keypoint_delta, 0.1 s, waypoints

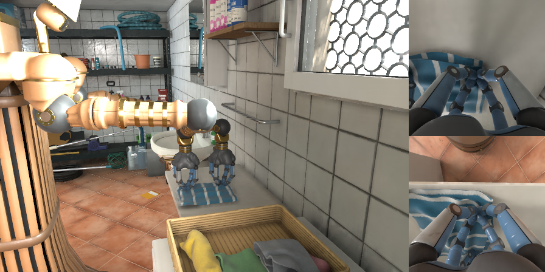R -97 590 1305, -2 100 0, 50 1 87, 1, tips 0 -8 176, 10 2 174, 0 13 173, -11 2 175. L 80 590 1348, 0 100 0, 50 0 87, 7, tips 0 13 176, 10 0 173, 2 -14 175, -14 -1 176. Base. Camera 611, 0 25 97, 100 1 0

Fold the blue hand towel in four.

R502502500502500504498500496t500507495i491499494m500495498r510498494 L499504500495500494501500506t500492496i495500497m498511494r512501493 B500500500
